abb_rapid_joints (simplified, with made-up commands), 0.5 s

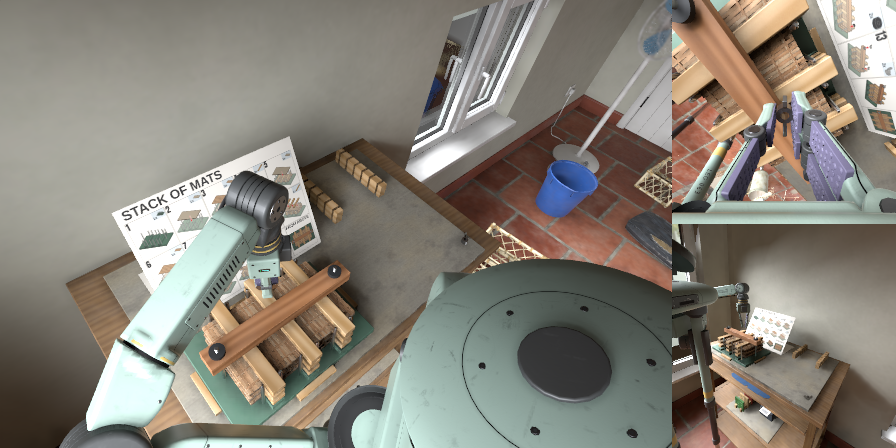R joints -33 114 57 120 51 101 -127, 484 -204 212, -1 -4 -100, 47 -88 3, 15. Torso joints 620. Base. Camera 294 171 891, 13 -64 -76, -94 -31 11
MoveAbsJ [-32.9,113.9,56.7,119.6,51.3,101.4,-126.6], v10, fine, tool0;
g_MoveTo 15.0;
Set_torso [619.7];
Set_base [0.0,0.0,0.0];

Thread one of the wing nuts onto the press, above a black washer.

MoveAbsJ [-54.2,114.7,52.3,121.2,47.7,104.8,-138.9], v300, fine, tool0;
g_MoveTo 0.0;
Set_base [-0.1,-0.1,0.0];
